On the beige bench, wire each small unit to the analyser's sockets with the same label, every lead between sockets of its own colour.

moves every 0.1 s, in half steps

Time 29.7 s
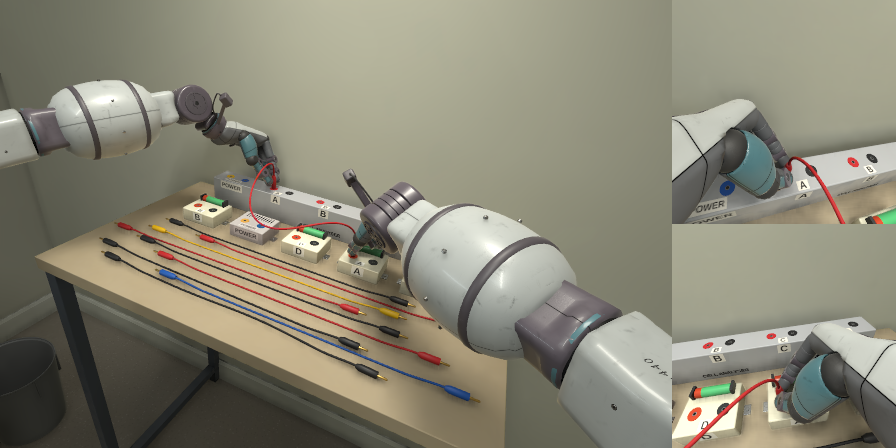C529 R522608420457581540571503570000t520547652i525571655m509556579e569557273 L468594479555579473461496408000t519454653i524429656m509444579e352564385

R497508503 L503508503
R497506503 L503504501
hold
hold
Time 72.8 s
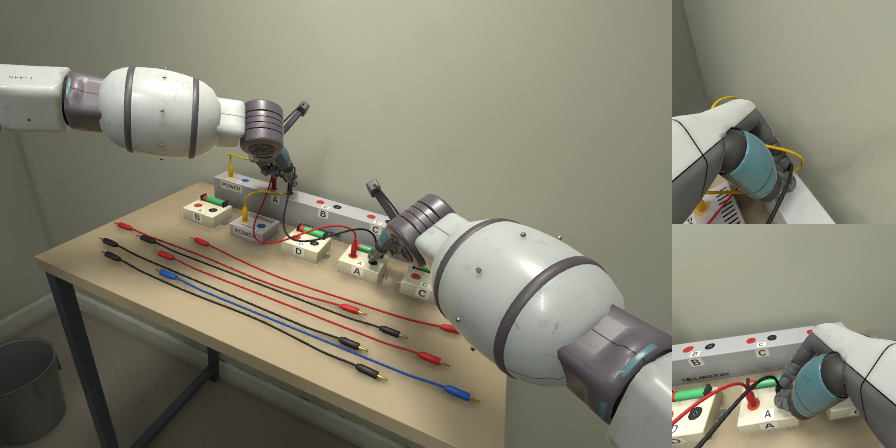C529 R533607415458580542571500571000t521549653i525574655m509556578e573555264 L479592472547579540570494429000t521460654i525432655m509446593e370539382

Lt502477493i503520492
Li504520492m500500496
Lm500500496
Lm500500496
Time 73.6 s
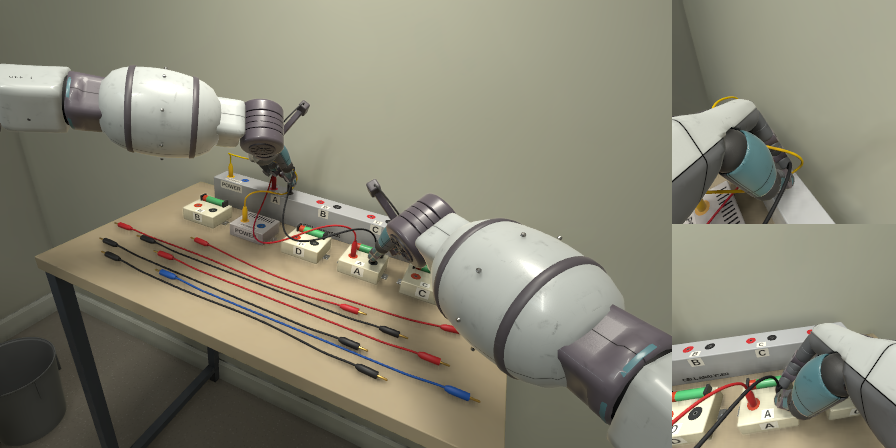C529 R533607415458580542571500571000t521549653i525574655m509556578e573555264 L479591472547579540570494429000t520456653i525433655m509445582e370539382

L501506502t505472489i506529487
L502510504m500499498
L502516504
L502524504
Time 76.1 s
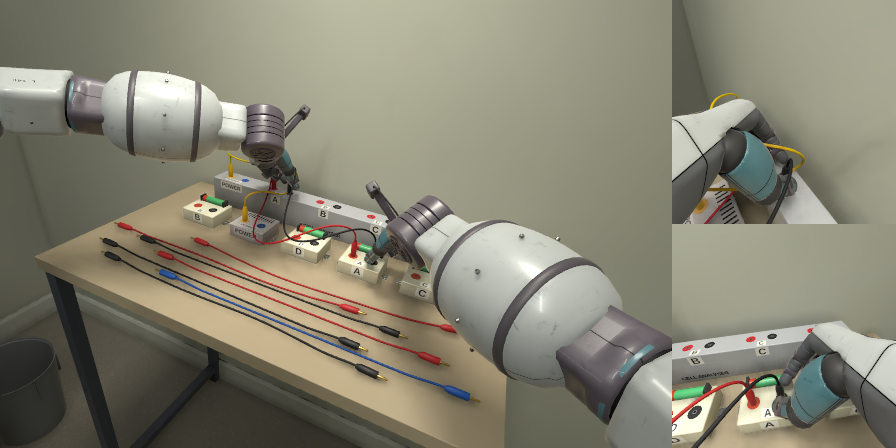C529 R532608415458580542571500571010t522538653i524582655m509555583e573556264 L479593472547579540570494429010t521464654i523422654m509446593e370539382

R502494499i499498500m500500508 L496498502
R508486494t500501500i500497500 L493492499
R516472487m500499505e505486482 L486480493
R523458477m499500502e509478470 L478466485e472478497
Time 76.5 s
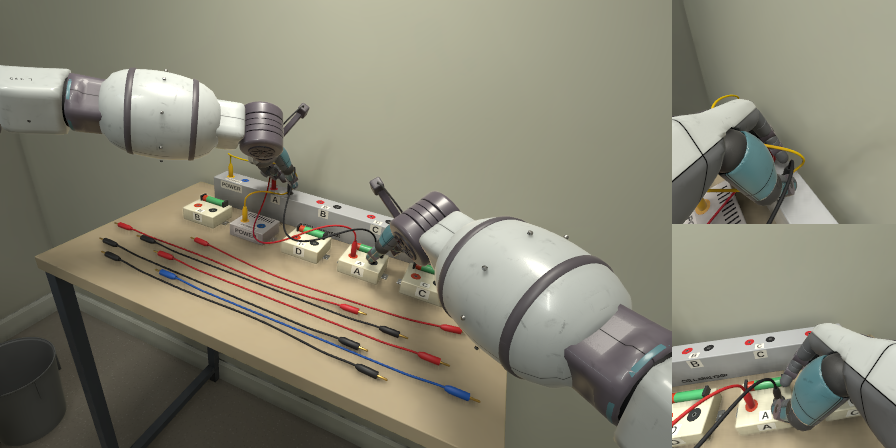C529 R534605414458580542571500571010t521537653i523580655m509554591e574554262 L479592472547579540570494429010t521463653i524421655m508445594e369539382

R529440468i500499500m499500502e511474460 L470452476i499498501e459464492
R537422460e510470454 L464436468m500500499e457458491
R537428460494498492500m500500501e506468463 L460434463498508512500i500501500e455454487
R528440468485496476500e497458488 L459430461496518530500
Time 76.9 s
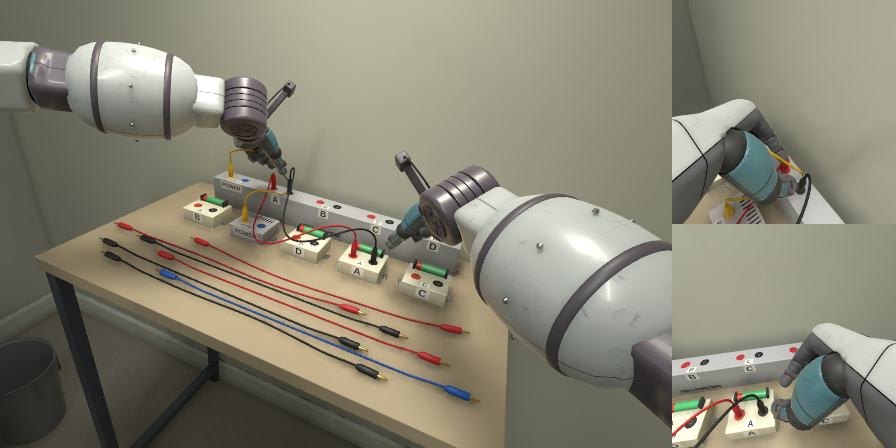C529 R541591407460582541571499571009t521537653i523579655m508554593e576548253 L471580465546580539569496428011t521463653i523419655m508445593e360530380

R518460477477496467500e490454511 L457438457495526544500i500502500m501501500
R515472480475494463500e486454519 L456448454495530548500i500502500
R517484479474494461500e484458524 L455466452495530548500i500501500
R517490479474494461500e484462524 L458478453495528548500m500500499
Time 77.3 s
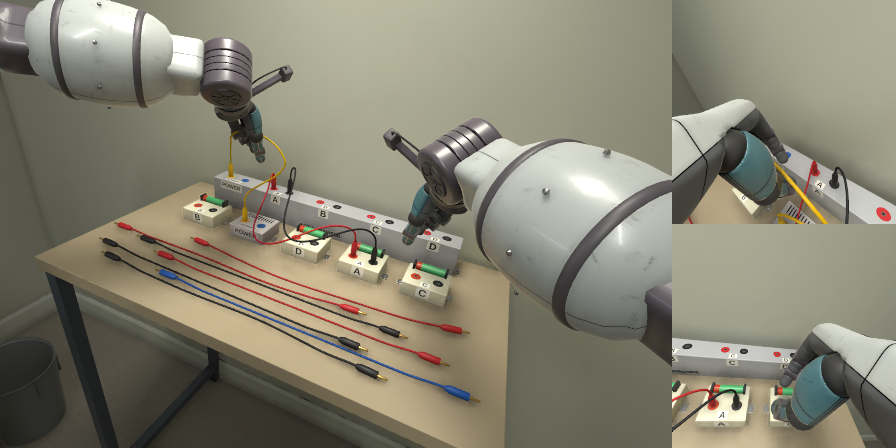C529 R546585401481595526567493574009t521537653i523579655m508554593e573539256 L461570455524592530551514415009t521463653i523421655m509446593e354519376

R518498477474496461500e484464524 L460490452495528548500e478492494
R518504477474496461500e484466522 L462498453495528548500e478502499
R518510477474494461500e485468520 L461514456494528546500
R520516476476494460500 L462522458494528546500e480502498
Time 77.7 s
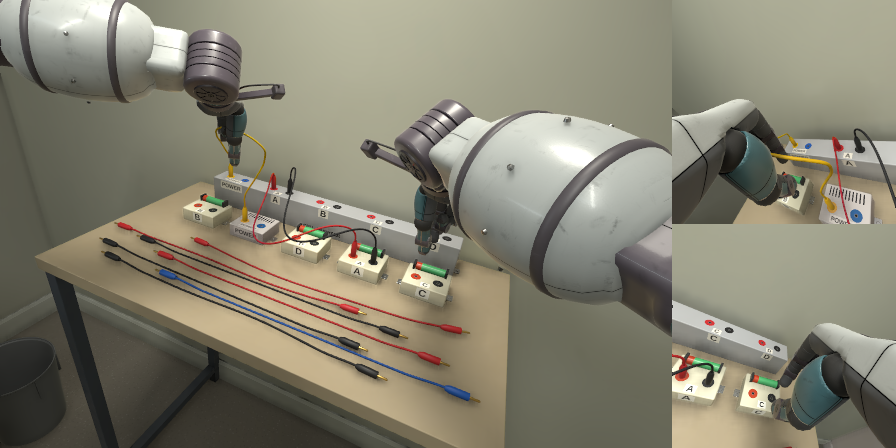C529 R552585395508599508561489578009t521537653i523579655m508554593e570532260 L451570445497597524525524406009t521463653i523421655m509445593e349516374

R521522473476494460500 L466534458495528548500e485516505
R523528473474494461500 L470546461495528548500e493510503
R523536473475496463500 L472562466495528548500e500500500
R525546472475496463500e496516521 L476576469494528546500e508504503
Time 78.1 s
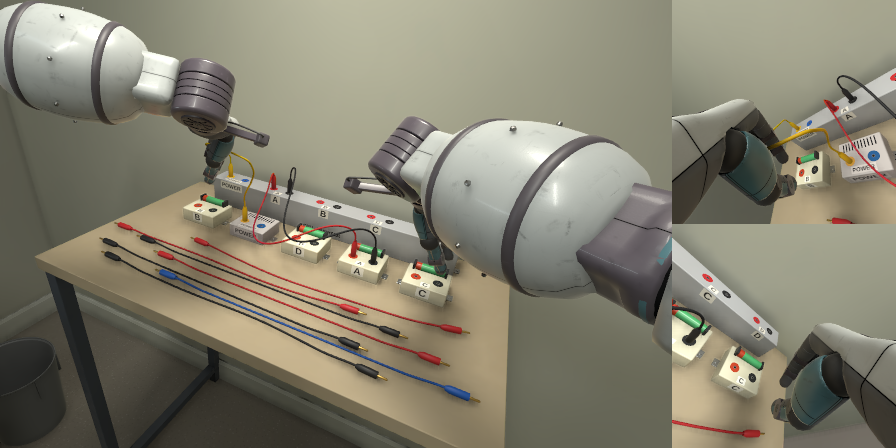C529 R558591389535593492554487583009t521537653i523579655m508554593e568529264 L443579437469592525496525403009t521463653i523421655m509446593e347518375

R525554472475496463500e501532523 L482590473496528545500e518512507
R524568474476494465500e498528525 L489606479495528544500e527522512
R517572479479494468500e494516527 L494608485495524539500e525538517
R511568486484496474500e492516527 L496596491496518530500e519556522
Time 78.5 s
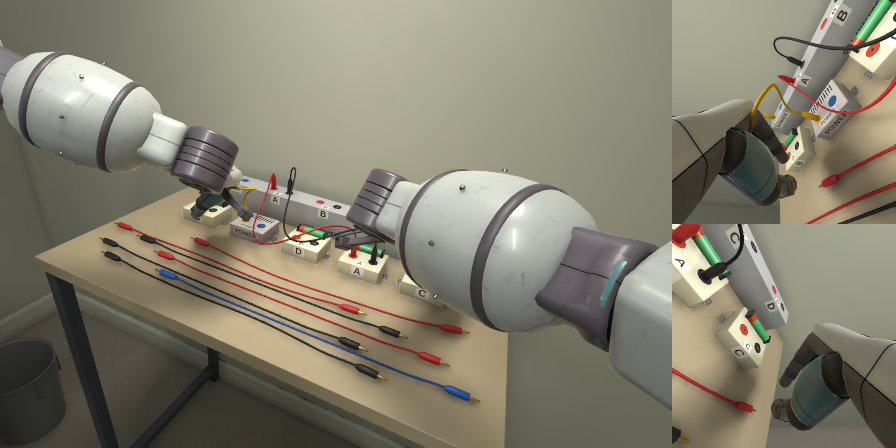C529 R564603382558579480547488587009t522537653i523579655m508554593e568534268 L439599433447579531470517406009t521463653i523421655m509446593e351523377

R506556493491498484500e493516525 L498574495497512519500e512552519
R503544497495500493500 L499552498500506509500e511530510
R501526497498500496500 L499528498e504514505
hold
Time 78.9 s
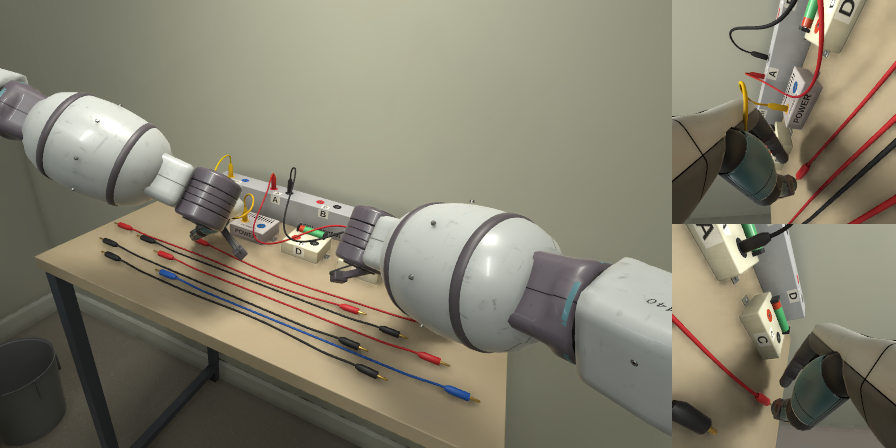C529 R565612381564573477546488588009t522537653i523579655m508554593e567537272 L439611432441574534464513408009t521463653i523421655m509446592e354531380

R499502498 L500502500
hold
hold
hold
hold
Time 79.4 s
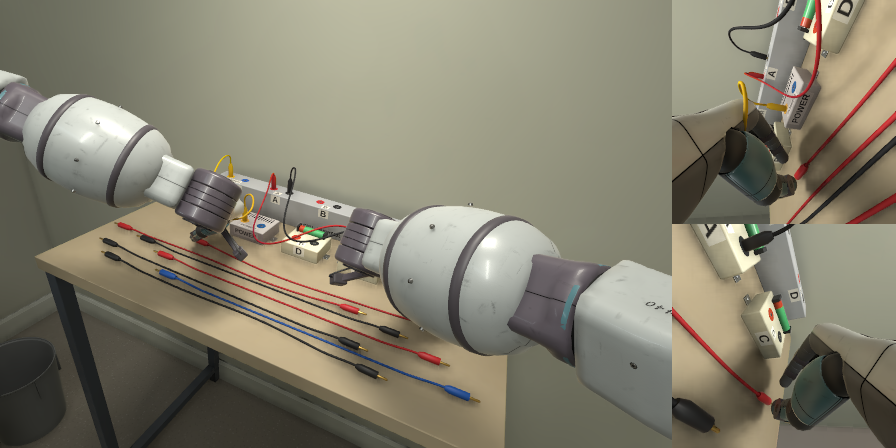C529 R565613381564573477545488588009t522537653i523579655m508554593e567537272 L439611432442574534464513408009t521463653i523421655m509446592e354531380

L498490501
L499478503
L496462506
L494448507e487474490
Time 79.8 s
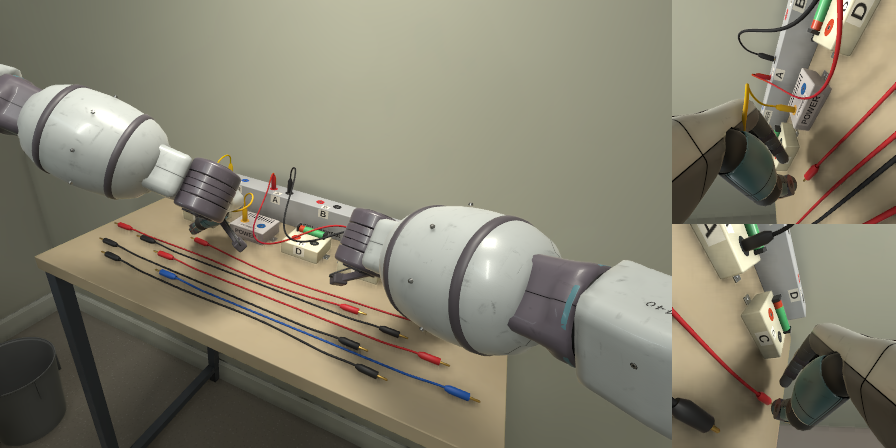C529 R565613381564573477545488588009t522537653i523579655m508554593e567537272 L438605433442574534464513408009t521463653i523421655m509446593e352529380

L493434509e484466487
L493430509e485466487
L494432511e485468487
L493442509e489476490
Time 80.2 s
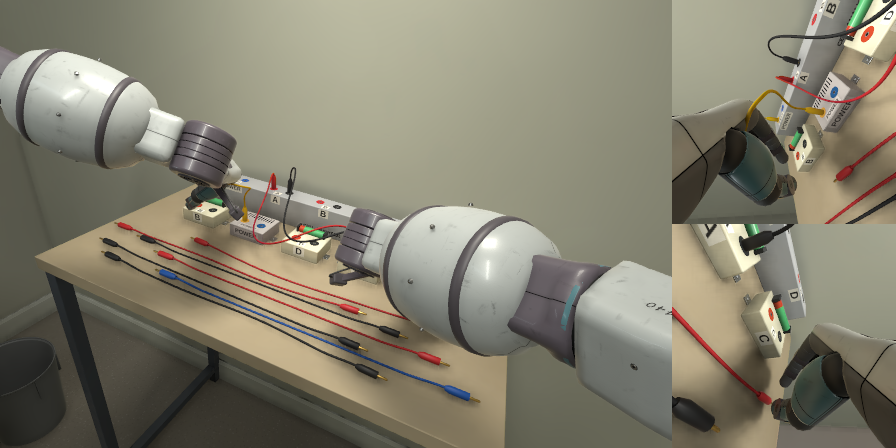C529 R565613381564573477545488588009t522537653i523579655m508554593e567537272 L437591435442574534464513408009t521463653i523421655m509446592e349523377

L497454508e492482492
L498472505e496488495
L499488503
hold
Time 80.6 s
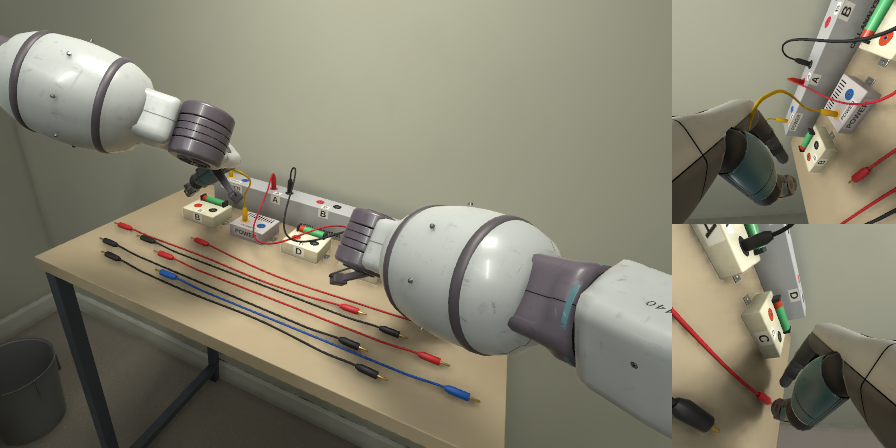C529 R565613381564573477545488588009t522537653i523579655m508554593e567537272 L436586436442574533464513408009t521463653i523421655m509446593e348520376

hold
hold
R500500500 Li503493500m499505500
Li503492500m499500506
Li503485502m499497508
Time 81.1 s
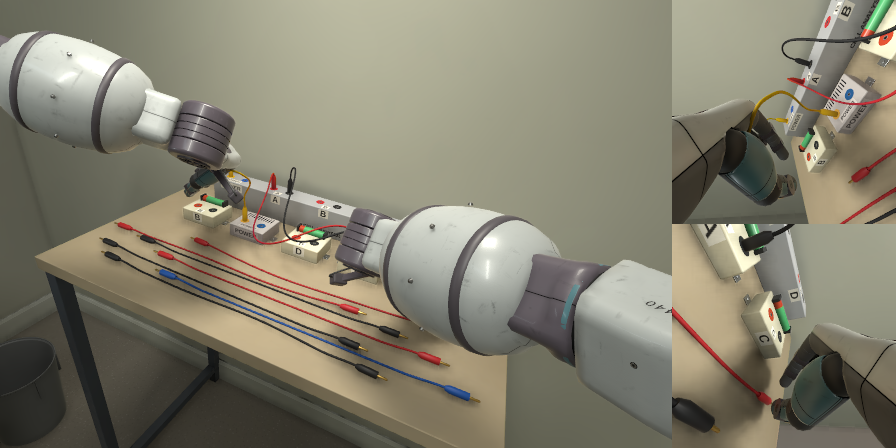C529 R565613381564573477545488588009t522537653i523579655m508554593e567537272 L436586436442574534464513408012t521463653i526415655m508448596e348520376

Li504485502m499497508
Li504485501m499496508
Li503485500m500496508
Li502485499m500496508
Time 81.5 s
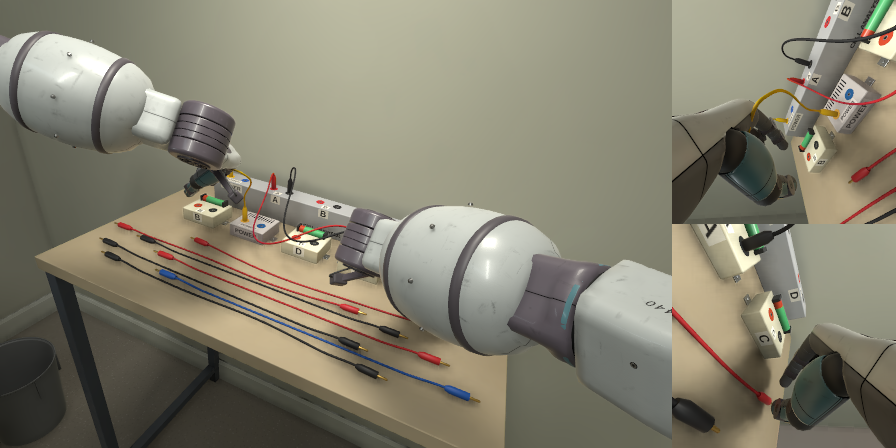C529 R565613381564573477545488588009t522537653i523579655m508554593e567537272 L436586436442574534464513408024t521463653i530395657m507442606e348520376

Li501485499m500495508
Li501485498m500494508
Li501485497m500494508
Li501485496m500493508
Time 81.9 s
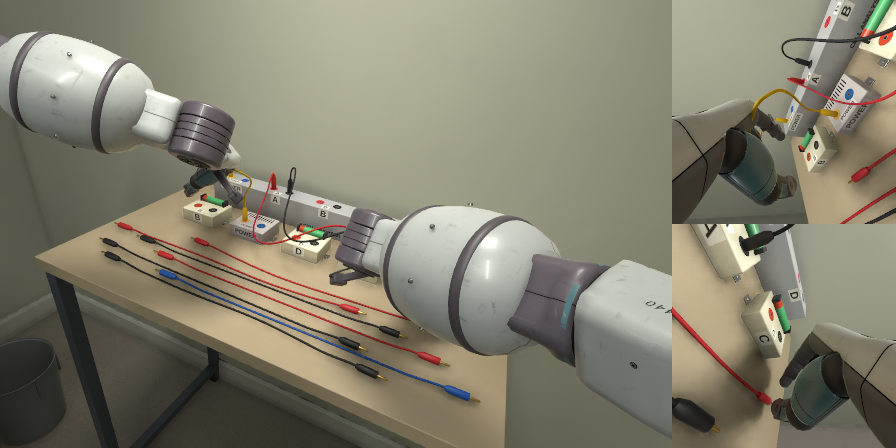C529 R565613381564573477545488588009t522537653i523579655m508554593e567537272 L436586436442574534464513408037t521463653i531376654m507436617e348520376

Li501485496m499493507
Li501486495m500492507
Li501486494m500492507
Li500494497m500491507
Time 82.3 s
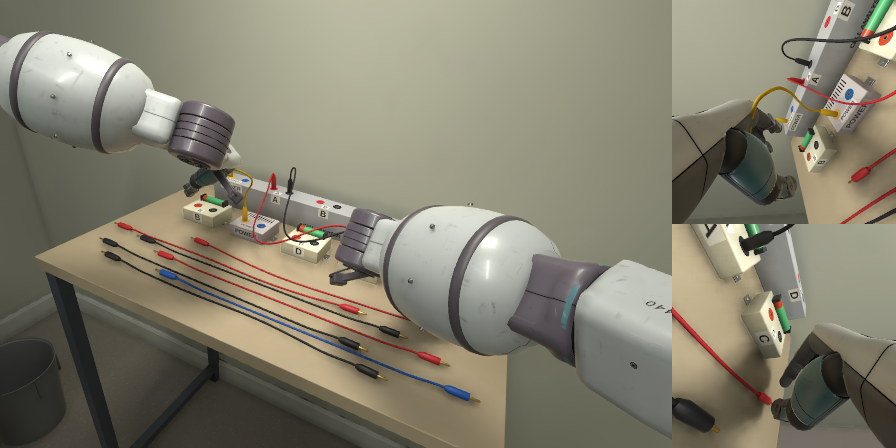C529 R565613381564573477545488588009t522537653i523579655m508554593e567537272 L436586436442574534464513408050t521463653i532359649m507426626e348520376

Li500494497m500491506
L500498500i500494497m500490506
L500496500m500490505
L500494500i500494497m500490505
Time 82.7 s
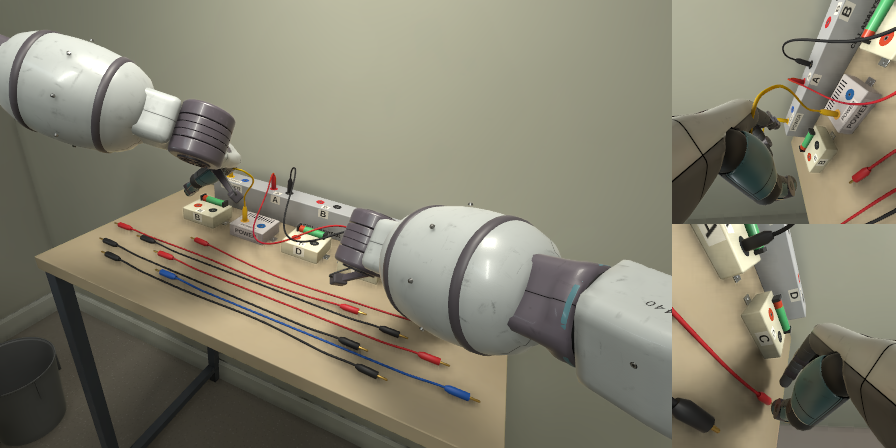C529 R565613381564573477545488588009t522537653i523579655m508554593e567537272 L436585436442574534464513408059t521463653i532354646m507413633e348520376

L500492500i500494497m500489505
L500488500i500494497m500489504
L500486500m500488504
L500484500m500488503
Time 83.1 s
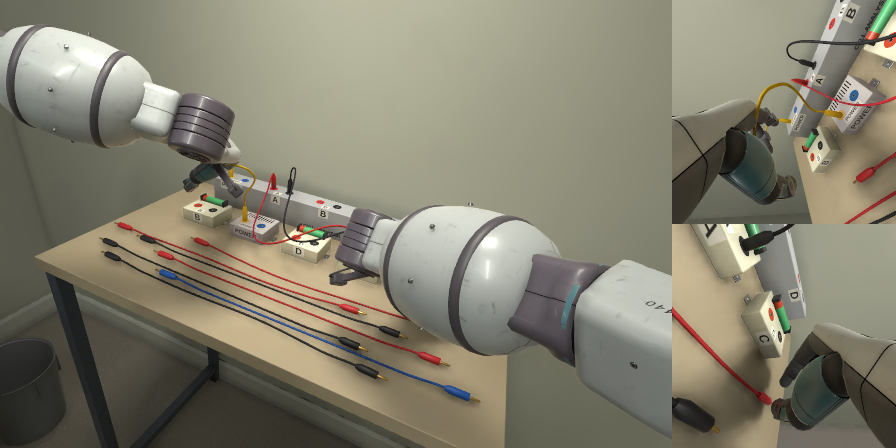C529 R565613381564573477545488588009t522537653i523579655m508554593e567537272 L436583436442574534464513408069t521463653i532348642m507399639e348519375

L500486500m500488502
L500486500m500487502
L500486500m500488501
L500486500m500491502
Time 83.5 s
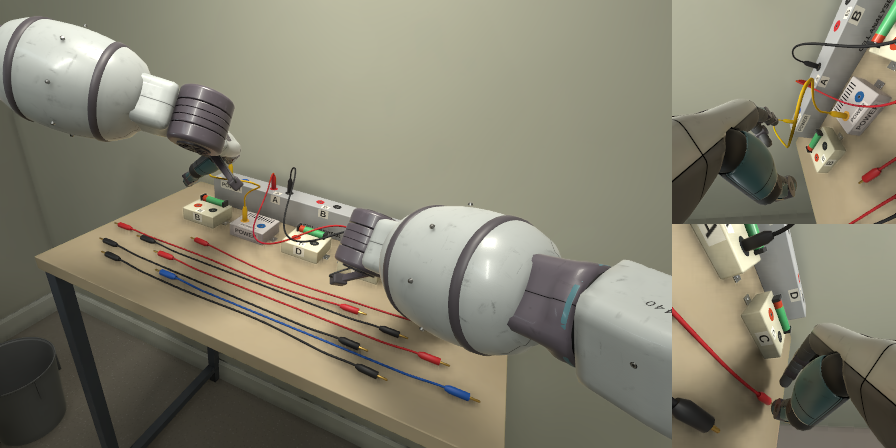C529 R565613381564573477545488588009t522537653i523579655m508554593e567537272 L436580436442574534464513408077t521463653i532347642m507385642e347518375

L500486500m500494502
L500486500m500496502
L500486500m500496502e502488495
L500488500m500496502
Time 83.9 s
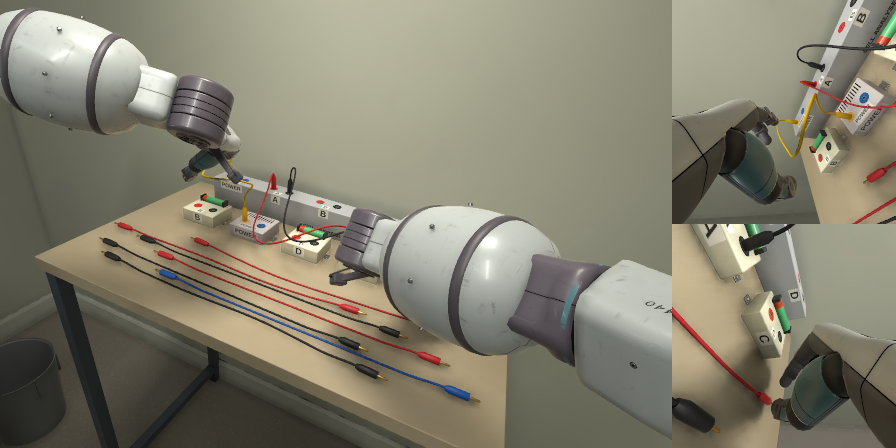C529 R565613381564573477545488588009t522537653i523579655m508554593e567537272 L436577436442574534464513408080t521463653i532347642m507377644e347516374

L500490500m499496502
Lm499495502
Lm500495502
Lm500495501
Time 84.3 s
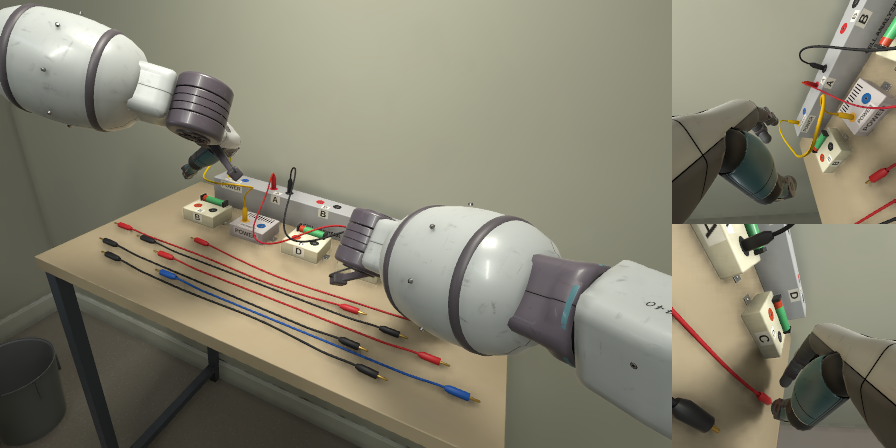C529 R565613381564573477545488588009t522537653i523579655m508554593e567537272 L436576436442574534464513408083t521463653i532347642m506372647e347516374

L500500500m500495501
Lm500495501
Lm500496501
Lm500496501
Lm500496501
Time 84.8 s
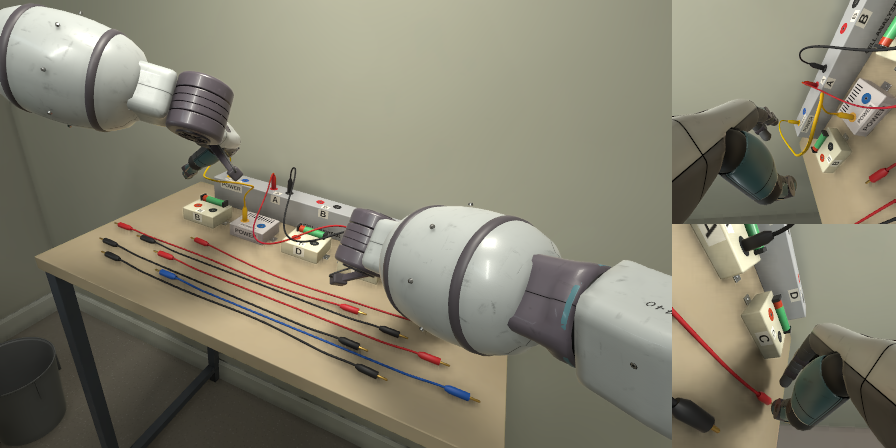C529 R565613381564573477545488588009t522537653i523579655m508554593e567537272 L436576436442574534464513408087t521463653i532347642m506364649e347516374

L500498500m500496501
L498492496m500496501
L497482493m500495500
L495470489m500495500
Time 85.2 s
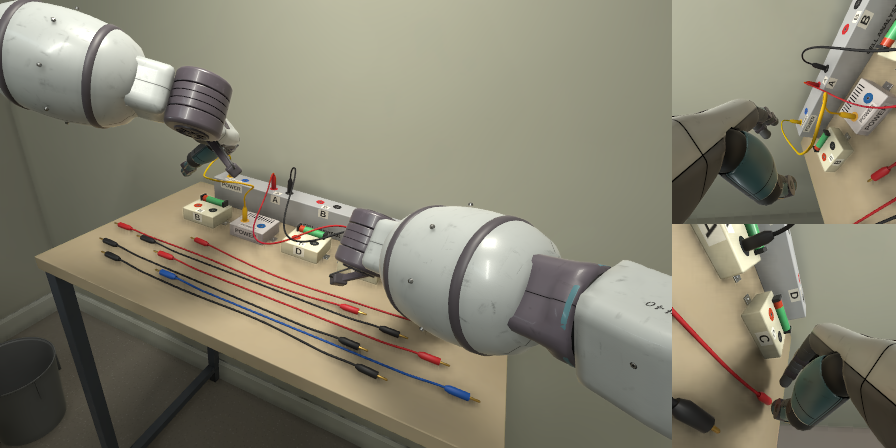C529 R565613381564573477545488588009t522537653i523579655m508554593e567537272 L436574435442574534464513408090t521463653i532347642m506358649e346515373

L494462485m500495500
L493460484m500496500e486500497
L494466485m500496500e486514504
L496478491m500496500
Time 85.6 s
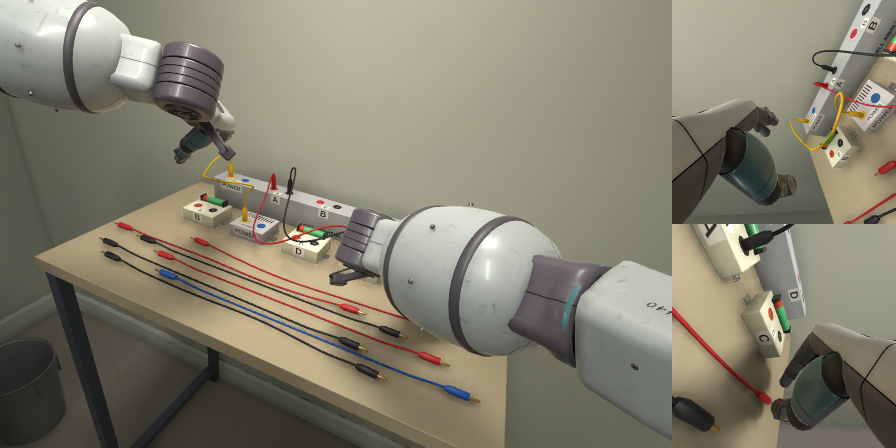C529 R565613381564573477545488588009t522537653i523579655m508554593e567537272 L434566432442574534463513408093t521463653i532347642m506352649e343515373

L498486496m500496500
L499494498m500496500
Lm500496500
Lm500495499
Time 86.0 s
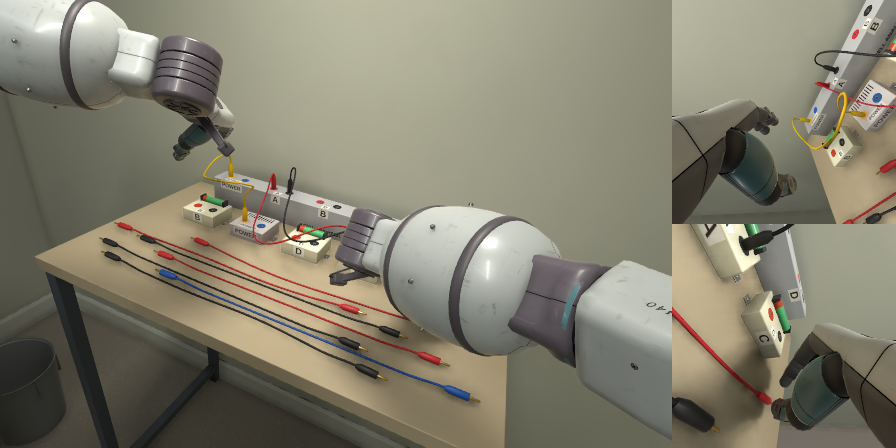C529 R565613381564573477545488588009t522537653i523579655m508554593e567537272 L434565431442574534464513408096t521463653i532347642m506347649e343515373

Lm500495499
Lt500523501i489549513m500555502
Lt500525501i489547513m502597467
Lt500527500i493534508m503590446
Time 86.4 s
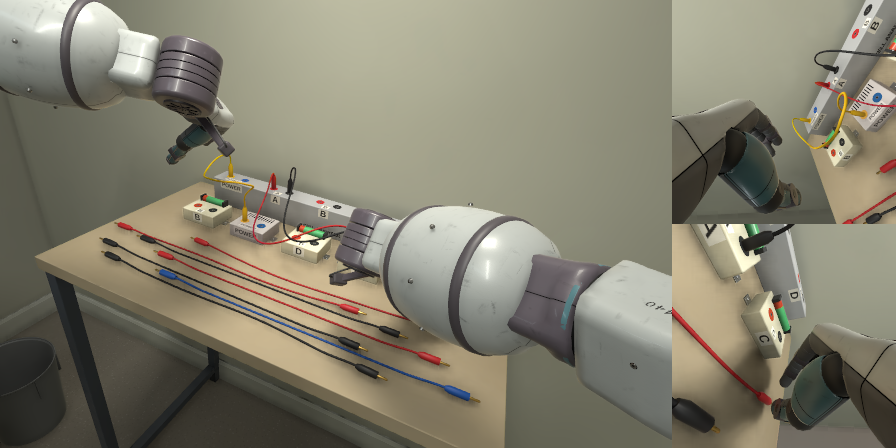C529 R565613381564573477545488588009t522537653i523579655m508554593e567537272 L434565431442574534464513408056t521483655i522390655m505424636e343515373

Lt500518499i499503501
Lt500514499i499493500
Lt500512499i499490500m500503491
Lt500510500i500491500m500500494
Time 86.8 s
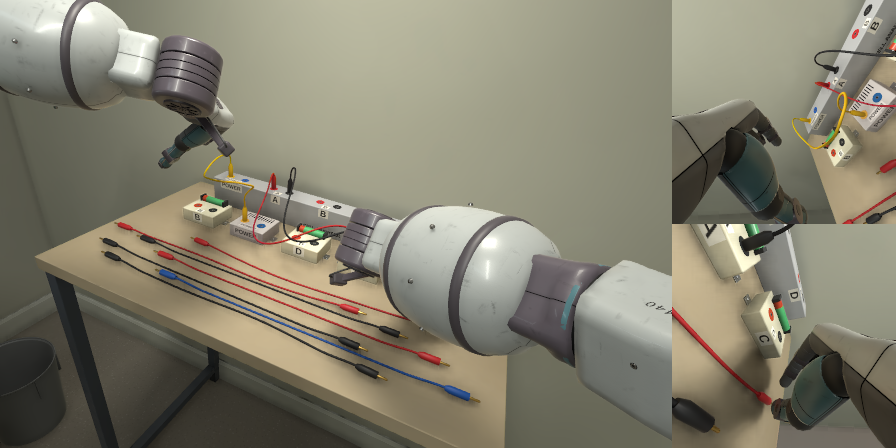C529 R565613381564573477545488588009t522537653i523579655m508554593e567537272 L434565431442574534464513408067t521501653i521382655m509446596e343515373

Li501493500
Lt501508499i501492498
Lt500508498i500492498m500500499
hold
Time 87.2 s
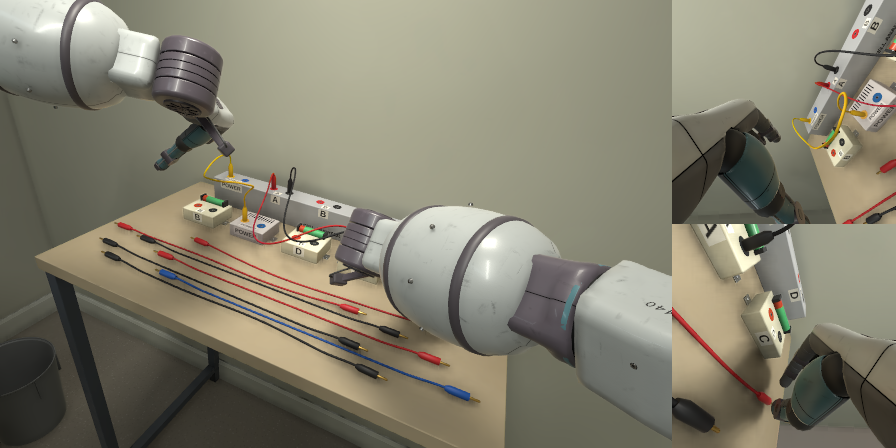C529 R565613381564573477545488588009t522537653i523579655m508554593e567537272 L434565431442574534464513408081t521511652i522375654m509445593e343515373

Lt500504499
hold
L499500498t500493502i500503501
L498500495t500489501i500506501
L495500489t500486501i500509501
